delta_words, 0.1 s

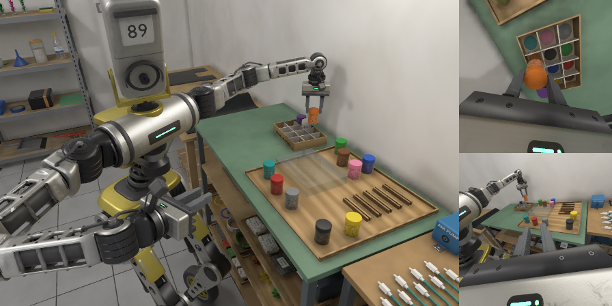R -82 437 553, 61 17 77, 79 0 -62, 21. L 335 569 1281, 0 100 0, -98 0 22, 43. Base. Camera 705, -2 51 86, 100 5 0

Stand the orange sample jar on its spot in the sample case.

R right 0 tipaway 0 L down 5 near 1 close 5 B500500500
